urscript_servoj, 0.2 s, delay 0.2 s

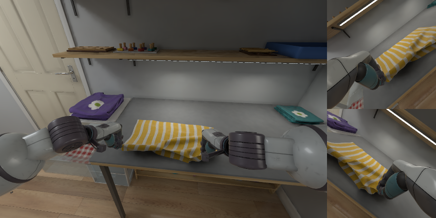R joints 122 58 -104 135 31 -69 84, 643 -135 889, 19 3 -98, 97 14 19, 0, tips 20 50 153, 31 58 153, 4 59 154. L joints 62 67 -35 133 40 -66 47, 645 260 890, 18 -4 -98, -96 19 -19, 0, tips 17 -51 153, 29 -57 153, 3 -61 154. Torso joints 371. Base. Head 6 32. Camera 244 9 1344, 85 9 -52, 10 -99 0
servoj([2.1226, 1.0053, -1.8110, 2.3569, 0.5486, -1.2001, 1.4686]) # right
rq_move(255) # right
set_thumb([0.020, 0.050, 0.153]) # right
set_index([0.031, 0.058, 0.153]) # right
set_middle([0.004, 0.059, 0.154]) # right
servoj([1.0783, 1.1678, -0.6137, 2.3193, 0.7029, -1.1508, 0.8117]) # left
rq_move(255) # left
set_thumb([0.017, -0.051, 0.153]) # left
set_index([0.029, -0.057, 0.153]) # left
set_middle([0.003, -0.061, 0.154]) # left
set_torso([0.371])
set_base([0.000, 0.000, 0.0000])
set_head([0.1001, 0.5503])

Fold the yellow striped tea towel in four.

servoj([2.0954, 1.0091, -1.7797, 2.3557, 0.5520, -1.2069, 1.4520]) # right
set_thumb([0.027, 0.087, 0.135]) # right
set_index([0.028, 0.036, 0.142]) # right
set_middle([0.007, 0.048, 0.148]) # right
servoj([1.0728, 1.1618, -0.6049, 2.3184, 0.7046, -1.1577, 0.8066]) # left
set_thumb([0.026, -0.089, 0.134]) # left
set_index([0.028, -0.037, 0.142]) # left
set_middle([0.007, -0.048, 0.147]) # left
set_torso([0.374])
set_head([0.0996, 0.5521])
